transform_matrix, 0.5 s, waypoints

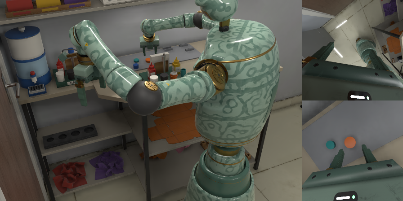R 573 -426 76, 13 -33 -94, -89 -46 3, 56. L 413 410 324, 0 0 -100, 0 -100 0, 110. Base. Camera -135 1150 889, 34 -76 -56, -92 -39 -3
right matrix: 0.439 -0.889 0.132 0.573 -0.827 -0.457 -0.327 -0.426 0.351 0.035 -0.936 0.076; gripper: 0.056
left matrix: 1.000 0.001 0.000 0.413 0.001 -1.000 -0.001 0.410 0.000 0.001 -1.000 0.324; gripper: 0.110
base: 0.000 0.000 0.000

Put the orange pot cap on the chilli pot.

right matrix: 0.477 -0.867 0.145 0.590 -0.810 -0.498 -0.309 -0.445 0.340 0.030 -0.940 0.047
left matrix: 1.000 0.001 0.000 0.413 0.001 -1.000 0.000 0.410 0.000 0.000 -1.000 0.324
